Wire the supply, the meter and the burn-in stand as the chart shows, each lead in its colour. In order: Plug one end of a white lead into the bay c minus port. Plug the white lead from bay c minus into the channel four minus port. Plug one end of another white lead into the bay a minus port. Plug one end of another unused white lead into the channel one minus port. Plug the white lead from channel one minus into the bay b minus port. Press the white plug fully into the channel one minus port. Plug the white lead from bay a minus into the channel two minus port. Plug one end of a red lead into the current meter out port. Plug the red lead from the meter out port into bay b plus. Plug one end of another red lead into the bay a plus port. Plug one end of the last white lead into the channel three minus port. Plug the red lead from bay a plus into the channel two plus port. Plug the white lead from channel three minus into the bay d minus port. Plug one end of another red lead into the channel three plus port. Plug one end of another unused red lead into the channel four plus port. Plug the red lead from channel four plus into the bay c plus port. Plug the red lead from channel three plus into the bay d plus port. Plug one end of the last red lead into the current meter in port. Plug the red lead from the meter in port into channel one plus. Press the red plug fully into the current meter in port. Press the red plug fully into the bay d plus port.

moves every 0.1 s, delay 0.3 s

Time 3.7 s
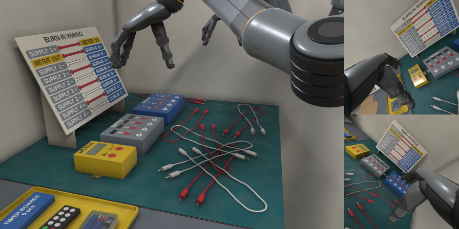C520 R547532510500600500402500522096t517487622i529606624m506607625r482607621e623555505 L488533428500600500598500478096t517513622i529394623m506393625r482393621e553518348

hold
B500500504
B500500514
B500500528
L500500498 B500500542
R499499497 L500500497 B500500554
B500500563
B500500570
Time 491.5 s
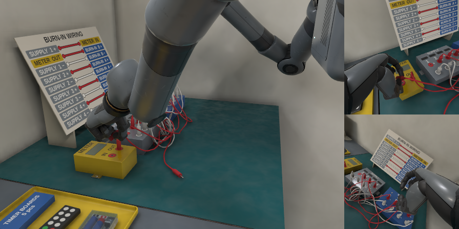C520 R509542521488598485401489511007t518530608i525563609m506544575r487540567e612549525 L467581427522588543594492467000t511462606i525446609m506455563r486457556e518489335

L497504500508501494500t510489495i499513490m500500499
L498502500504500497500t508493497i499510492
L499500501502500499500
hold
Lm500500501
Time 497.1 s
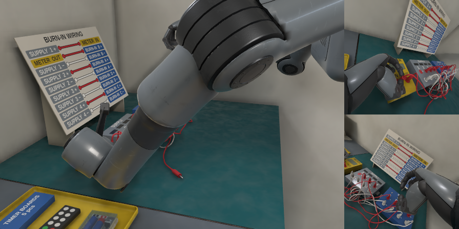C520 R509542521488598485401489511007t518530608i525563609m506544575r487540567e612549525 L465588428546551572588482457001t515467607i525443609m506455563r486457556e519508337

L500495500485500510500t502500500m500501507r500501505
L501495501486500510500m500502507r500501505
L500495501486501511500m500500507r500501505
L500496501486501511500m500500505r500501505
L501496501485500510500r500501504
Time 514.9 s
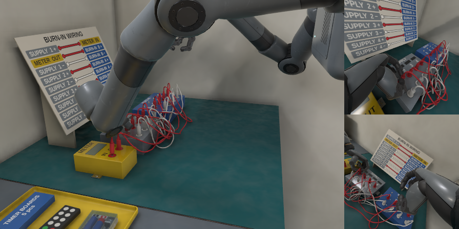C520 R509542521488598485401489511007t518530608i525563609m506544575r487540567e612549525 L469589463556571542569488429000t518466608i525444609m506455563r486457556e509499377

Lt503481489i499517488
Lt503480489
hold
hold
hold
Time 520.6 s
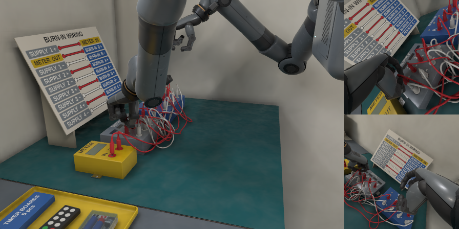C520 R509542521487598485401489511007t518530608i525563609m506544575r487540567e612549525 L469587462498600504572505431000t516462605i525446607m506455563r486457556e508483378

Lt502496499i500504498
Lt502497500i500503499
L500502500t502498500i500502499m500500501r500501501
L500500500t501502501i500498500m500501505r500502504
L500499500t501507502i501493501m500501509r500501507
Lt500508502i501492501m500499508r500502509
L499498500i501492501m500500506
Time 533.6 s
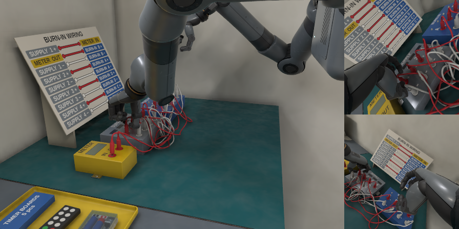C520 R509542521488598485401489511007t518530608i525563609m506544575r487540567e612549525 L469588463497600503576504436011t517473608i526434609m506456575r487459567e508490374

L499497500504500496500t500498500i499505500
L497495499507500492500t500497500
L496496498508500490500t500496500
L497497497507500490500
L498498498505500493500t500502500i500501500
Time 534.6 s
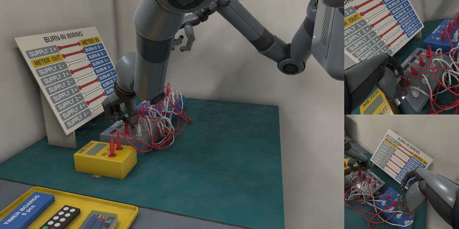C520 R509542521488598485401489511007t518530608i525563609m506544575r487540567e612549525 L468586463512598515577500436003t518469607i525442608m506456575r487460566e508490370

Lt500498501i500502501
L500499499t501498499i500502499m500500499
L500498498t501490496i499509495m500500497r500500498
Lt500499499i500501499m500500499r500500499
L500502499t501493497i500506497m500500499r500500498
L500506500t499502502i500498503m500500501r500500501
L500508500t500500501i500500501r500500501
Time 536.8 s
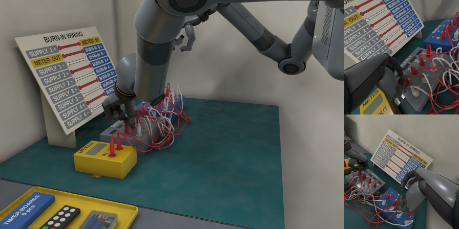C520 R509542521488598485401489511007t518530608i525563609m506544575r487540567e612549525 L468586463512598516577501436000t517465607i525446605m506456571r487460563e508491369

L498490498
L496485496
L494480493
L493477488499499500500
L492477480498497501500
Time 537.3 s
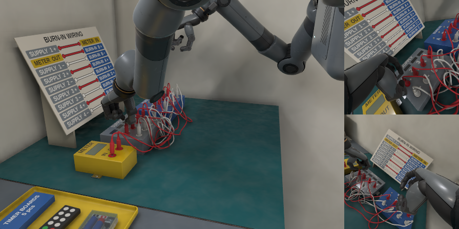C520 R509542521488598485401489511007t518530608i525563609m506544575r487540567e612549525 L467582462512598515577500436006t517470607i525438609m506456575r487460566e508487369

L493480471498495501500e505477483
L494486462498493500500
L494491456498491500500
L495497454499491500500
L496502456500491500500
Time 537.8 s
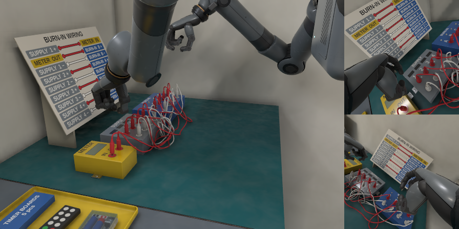C520 R509542521488598485401489511007t518530608i525563609m506544575r487540567e612549525 L464572449510599514581500442006t517470607i525438609m506456575r487460566e511475360

L499509463500492500500
L501515473500494500500
L503521485500496500500e502514490
L504523495
L504520501
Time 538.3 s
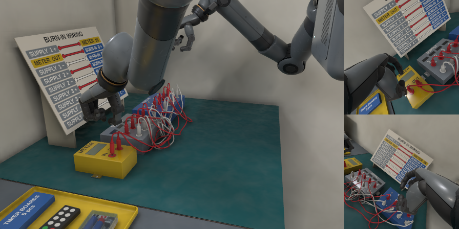C520 R509542521488598485401489511007t518530608i525563609m506544575r487540567e612549525 L462574428508599515589500455006t517470607i525438609m506456575r487460566e515478343

L504516503
L504510503
L502505502
hold
hold
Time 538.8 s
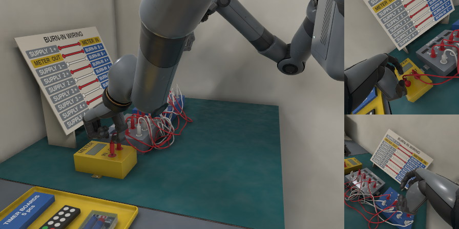C520 R509542521488598485401489511007t518530608i525563609m506544575r487540567e612549525 L465584427508599514590499456006t517470607i525438609m506456575r487460566e514486343

hold
Lt500494500i500505500
L501498501
L500497501t500499500i500501500
Lt501495498i500505497m500500499r500500499
L500501500t500501500i500502500m500500501r500500501
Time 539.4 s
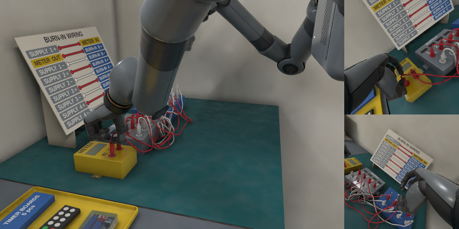C520 R509542521488598485401489511007t518530608i525563609m506544575r487540567e612549525 L465584428508599515590500456000t517466607i525441609m506456575r487460566e514486343

L500504500t500499499i500503499m500501500r500500501
L500506500t501492497i499508496m500500498r500500498
L500508499t500499500i500501500m500500499r500500499
L501509499t500500502i500498502m500500501r500500501
L501511498
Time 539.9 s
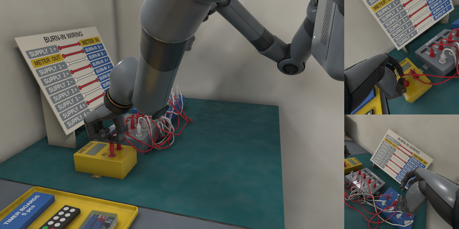C520 R509542521488598485401489511007t518530608i525563609m506544575r487540567e612549525 L464585428507599515590500456000t518464606i525445607m506457574r487460566e514487343

L500511498t500501502i500498501r500500501
L500513498
L501516498t499502503
L501517498t500501501i500501500r500500499
L501518498t501496500i500506498m500500497r500500497
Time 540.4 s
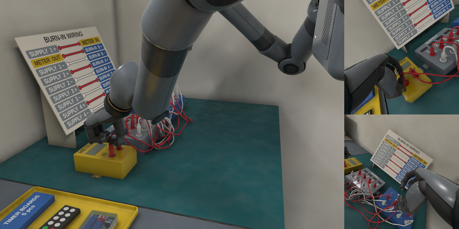C520 R510542521487598485401489511007t518530608i525563609m506544575r487540567e612549525 L464586428507599515590501456000t518463606i525443608m506457575r487460567e514489343

L501519498t501491498i499510496
L502519498t502485495i499515493m500500497r500500497
L502520498t503482493i499517491m500500497r500500497
Li498518490m500500497r500500497
Lm500500497r500500497
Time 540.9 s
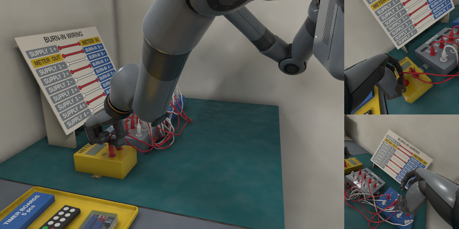C520 R510542521487598485401489511007t518530608i525563609m506544575r487540567e612549525 L464587428506599516590502456000t517463604i525443607m506456572r487460564e514490343

Lm500500497r500500497
hold
Lm500500497r500499497
L502520497
L502521497
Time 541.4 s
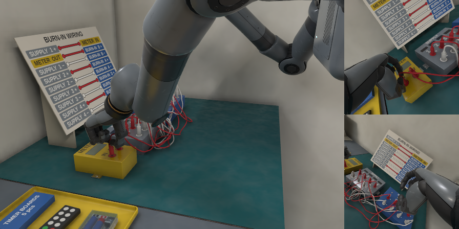C520 R510542521487598485401489511007t518530608i525563609m506544575r487540567e612549525 L464587428506599516590502456000t517463604i525443606m506456567r487460559e514490343

L503522496m500499498r500499499
hold
L502518497t504481491r500499499
L502519497
L502520497t504482492
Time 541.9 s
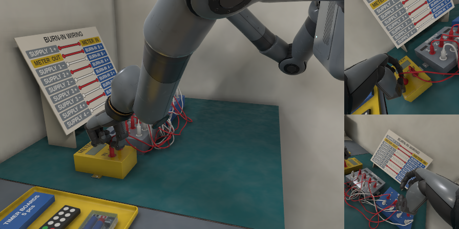C520 R510542521487598485401489511007t518530608i525563609m506544575r487540567e612549525 L465588427506599516590501456000t517463604i525444606m506455564r487458557e514491342

L502521497
Lt504482493i499517491
L502522497
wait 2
L501514498t502491497i499509496
L501506499t500501500i500501500
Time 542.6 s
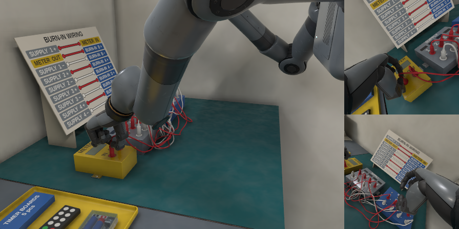C520 R510541521487598485401489511007t518530608i525563609m506544575r487540567e612549525 L465588427506599516590502456000t517463604i525444606m506455564r486457556e514491342

L501503500i500499500
L501500500t500502500i500498500
Lt500503501i500497501
Li500497500
Lt500503501i500496501m500501505r500502505
Lt500503502i500496502m500501507r500501505
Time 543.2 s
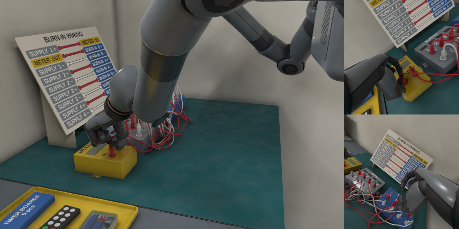C520 R509542521488598485401489511007t518530608i525563609m506544575r487540567e612549525 L465588427508599515590500456000t517465604i525443606m506455564r486457556e514490342

L499501500t501498502i500500502m500500510r500502510
L498503500t501496502i500503501m500500507r500501507
L497506501t500495501i499504500
L498507501t500501500i500504500
L499508500t500502500i500504500
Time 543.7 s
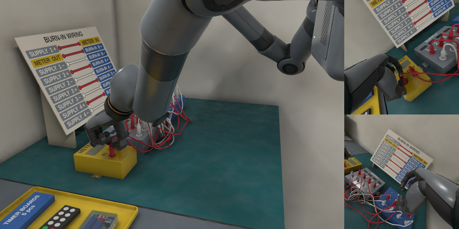C520 R509542521488598485401489511007t518530608i525563609m506544575r487540567e612549525 L464588427508599515590500456003t517467607i525439609m506456573r487460564e514490343

Lt500501500i500499500
Lt501496498i500502498m500500499r500500499
L500500500t502491497i500506496m500500497r500500497
Lt502489496i499509496
L499500501t501492497i499507497m500500497r500500497
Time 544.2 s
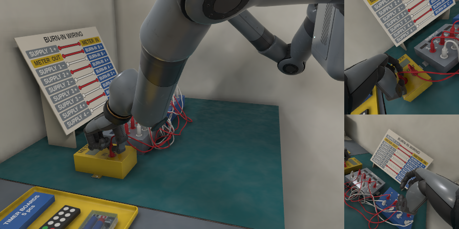C520 R509542521488598485401489511007t518530608i525563609m506544575r487540567e612549525 L464591427508599514590499456002t517468607i525443608m506456575r487460567e514492343

Lt501491497m500500497r500500497
L499499501i499507496m500500497r500500497
L499498501t502489495i499508495m500500497r500500497
L499497501m500500497r500500497
L499496500m500500497
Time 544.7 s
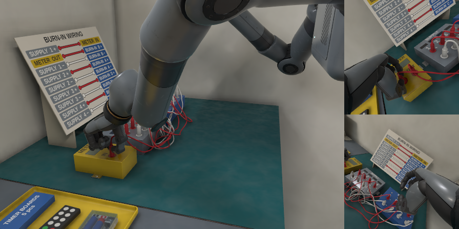C520 R509542521488598485401489511007t518530608i525563609m506544575r487540567e612549525 L464590427507599515590500456000t517467607i525444608m506456570r487460562e514492343

Lm500500497r500499498
hold
Lm500499498r500499499
hold
L500497501t502492497i500507496r500499499
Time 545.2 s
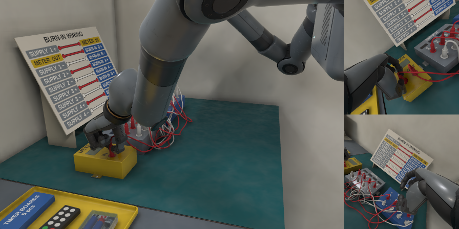C520 R509542521488598485401489511007t518530608i525563609m506544575r487540567e612549525 L464590427508599514590499456000t517466607i525444608m506456566r487459558e514492343

L500499501t501497499i500502499m500501500r500500499
L500501500t500501500i500499500m500501501r500501500
L500501500t500501500i500498500r500501501
Lt500502500i500498500
Lt500502500i500497500
Lt500505500i500493500m500500502r500500502
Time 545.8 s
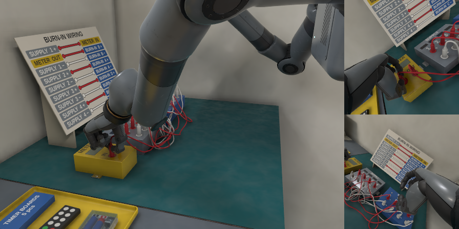C520 R509542521488598485401489511007t518530608i525563609m506544575r487540567e612549525 L464590427507599515590500456002t517468608i525443609m506456565r487459557e514492343

L501499500t501507501i501493500m500500505r500501505
L501496500t501504500m500500506r500501506
L500491499t500500499m500500506r500500506
L498486498m500500505
L497479496t500499500e501479500
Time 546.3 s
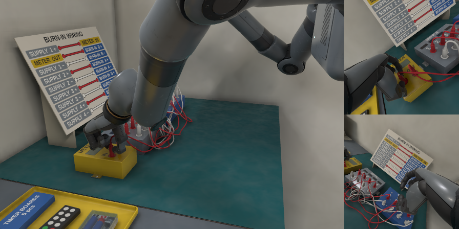C520 R509542521488598485401489511007t518530608i525563609m506544575r487540567e612549525 L464590428508599515590500456012t517474608i526436609m506456568r487460561e514491343

L497473495r500500501e503473498
L496465493
L497461493499500500500
L501457493498501500500
L506455493498503501500
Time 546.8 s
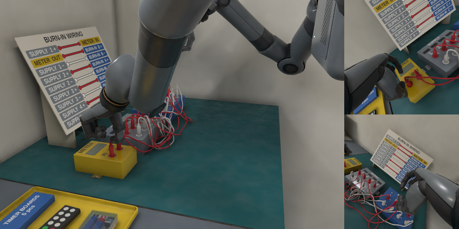C520 R509542521488598485401489511007t518530608i525563609m506544575r487540567e612549525 L462579426507599515590500456011t517473608i526434609m506457574r487460566e516480341

L512455494498504502500e518472485
L517456495498505502500
L517460495498505502500
L515467496498504502500e516490485
L510477498e511496488
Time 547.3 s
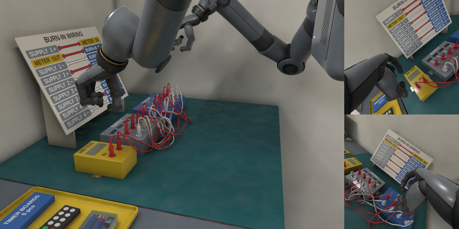C520 R509542521488598485401489511007t518530608i525563609m506544575r487540567e612549525 L465555422506599513588501452011t517473608i526434609m506457574r487460566e524464334

L506486498499502500500
L502493499
hold
hold
hold
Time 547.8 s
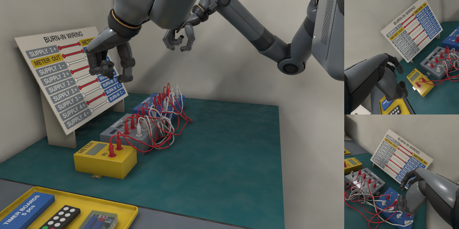C520 R509542521488598485401489511007t518530608i525563609m506544575r487540567e612549525 L471542421504599510585502447011t517473608i526434609m506457574r487460566e530460329

R500502503500502500500i500499499
R499504507500504499500t500504498i499495498m500500498r500500498
R498507513499508499500t500500499i500499499m500500499r500500499
R497509518499512499500t501504498i500495498m500500498r500500498
R496513523499515499500t500499501i500502501m500500501r500500501
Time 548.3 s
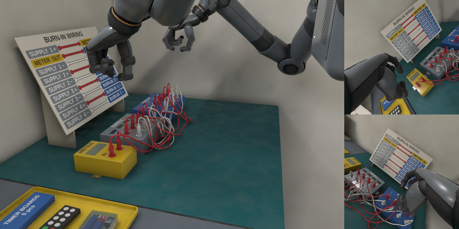C520 R509543522488598486401490513006t518530607i525561608m506544575r487540567e612549525 L471542421504599510585502447011t517473608i526434609m506457574r487460566e530460329

R495515527500517498500
R495515527500518498500
R495514527499519498500
R495515528499519499500
R495515528500519499500
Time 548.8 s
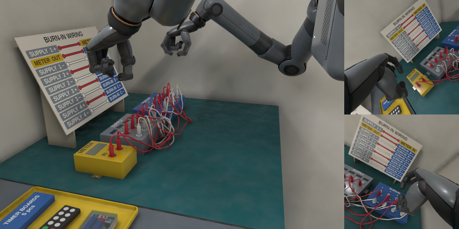C520 R507550535487598488409493540005t518531607i525562609m506544575r487540567e612550524 L471542421504599510585502447011t517473608i526434609m506457574r487460566e530460329

R495515527500518498500
R495515527499518498500
R496517527499517498500
R496519524500516498500
R497524519500512499500
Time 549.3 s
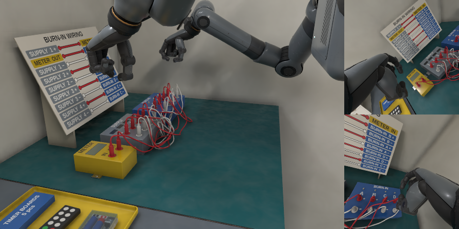C520 R504558550487599490428497569005t518531608i525562609m506544575r487540567e607550522 L471542421504599510585502447011t517473608i526434609m506457574r487460566e530460329

R499529513500508500500
R500534507500505500500
R500535503
R498532499
R496527497
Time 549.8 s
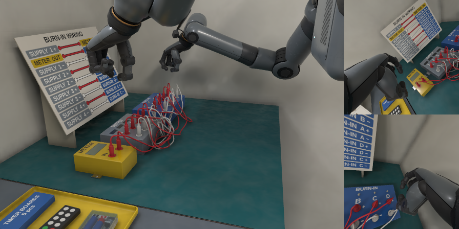C520 R502573559487599492443499582005t518531608i525562609m506544575r487540567e606552519 L471542421504599510585502447011t517473608i526434609m506457574r487460566e530460329

R496520497
R497514498
R498508499
R499504499
R499502500
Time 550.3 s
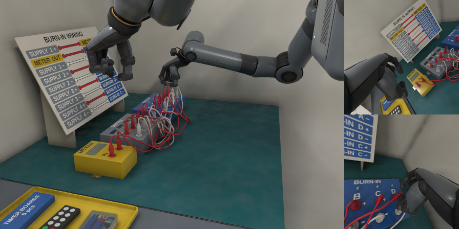C520 R501586558487599492443499582005t518531608i525562609m506544575r487540567e606555516 L471542421504599510585502447011t517473608i526434609m506457574r487460566e530460329

hold
R500500500
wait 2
R500498500t500505500i500495500
R500496500
R500495500
R500495500t501505498i500496498m500500499r500500499
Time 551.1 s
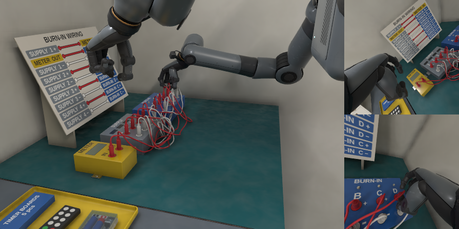C520 R500587557487599492443499582005t518531608i525562609m506544575r487540567e606555516 L471542421504599510585502447011t517473608i526434609m506457574r487460566e530460329

R500498500t500499500i500499500m500501500r500501500
R500504500t500502499i500497499m500500499r500500499
R501509500t501508496i499492496m500500497r500500498
R501510500t500501500i500499500m500500501r500499500
R501512499t499499502i500502502r500500501
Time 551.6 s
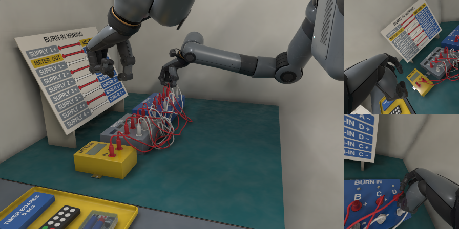C520 R500586558487599492443499582000t518536607i525556608m506544574r487541566e606555516 L471542421504599510585502447011t517473608i526434609m506457574r487460566e530460329

R501515499i500503502m500500502 L500500501
R501514501t500498502 L500500501
R502516501
R502518501i500502502
R501520501t500499501i500499500
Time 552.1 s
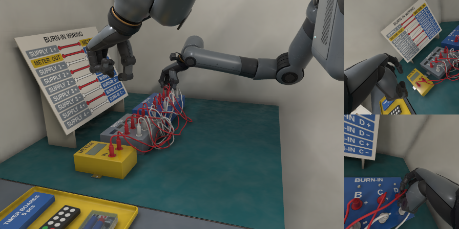C520 R500589557486599493443498582000t517537606i525556608m506544575r487540566e606555515 L472541420504599510585502447011t517473608i526434609m506457574r487460566e530460329

R502521501t501503500i500496499m500500497r500500498
R502522501t501507498i499492497r500500497
R502522501t502513496i499488494m500500497r500500497
Rt503516494i499485492m500500497r500500497
Rt503517494i499484492m500500497r500500497
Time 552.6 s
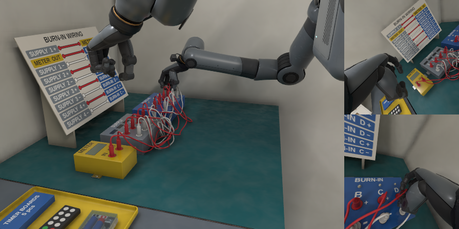C520 R500589557485599494443497582000t517537604i525556606m506544573r487540565e606556515 L472541420504599511585502447011t517473608i526434609m506457574r487460566e530460329

Rt503517493i499484491m500500497r500500497
Rm500500497r500500497
R502519501t501509497i499491496m500500499r500500499
R501512503t501498502i500505503m500500502r500500502
R500508503t501496502i500506503
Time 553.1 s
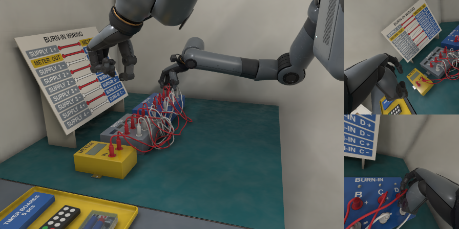C520 R500590556485599493443497582000t516539602i524551603m506544568r487540560e606556514 L472541420504599511585502447011t517473608i526434609m506457574r487460566e530460329

R500505502t501495502i500507503
R501504502t501495502i500507503 L499500503
Rt501495502 L500500501
R501504500t500495502i500505502
Rt500496502i500505502
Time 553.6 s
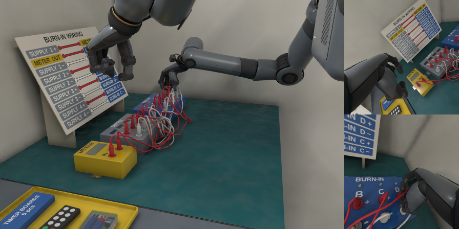C520 R500590557487599493443498582000t517537603i525556605m506544570r487540562e606556515 L472541421504599510585502447011t517473608i526434609m506457574r487460566e530460329

Rt500500501i500505503
R500503500t500498501i501508504m500500501r500500501
R500500500t500497501i501510505m500500503r500500503
R501495501t500496502i500506503m500500504r500500503
R502489501t500497502i500501501r500500503
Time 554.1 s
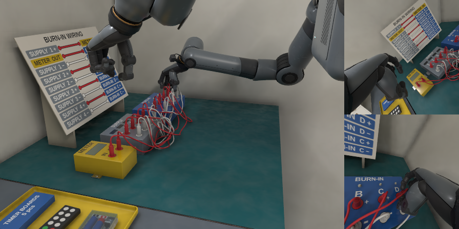C520 R500590557487599492443499582004t517532605i525561607m506544570r487540562e606556515 L472541421504599510585502447011t517473608i526434609m506457574r487460566e530460329

R504486502m500500502
R504482504
R504477505r500500501
R504472504500500499500t500499500
R504466502
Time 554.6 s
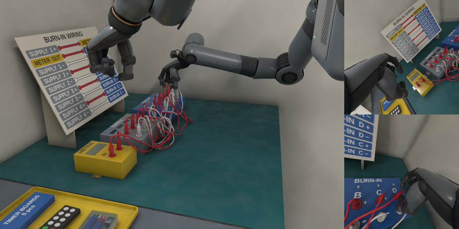C520 R501584558487599492443499582011t517528607i526566609m506544574r487540566e606555516 L472541421504599510585502447011t517473608i526434609m506457574r487460566e530460329

R504462500500499500500
R505461496500497500500
R509461490500495500500
R513463485500492500500 L500500500
R518464481500490499500e509495508
